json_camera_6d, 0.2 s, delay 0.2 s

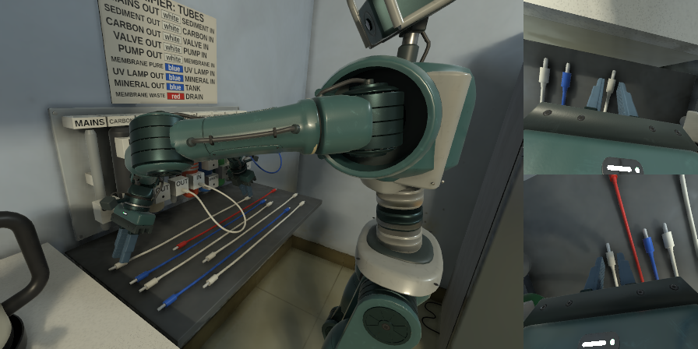R -62 79 1045, 21 77 60, 80 22 -56, 24. L -352 203 614, -27 96 -7, -83 -20 52, 24. Base. Camera 427, 4 -95 -30
{"right": {"position": [-0.062, 0.079, 1.045], "rotation": [0.567, -0.598, 0.567, 0.796, 0.220, -0.564], "gripper": 0.024}, "left": {"position": [-0.352, 0.203, 0.614], "rotation": [-0.487, -0.195, -0.851, -0.831, -0.196, 0.520], "gripper": 0.024}, "base": [0.000, 0.000, 0.000]}

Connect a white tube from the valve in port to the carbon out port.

{"right": {"position": [-0.063, 0.087, 1.048], "rotation": [0.561, -0.600, 0.571, 0.801, 0.218, -0.558], "gripper": 0.024}, "left": {"position": [-0.353, 0.210, 0.620], "rotation": [-0.496, -0.195, -0.847, -0.824, -0.203, 0.529], "gripper": 0.024}, "base": [0.000, 0.000, 0.000]}
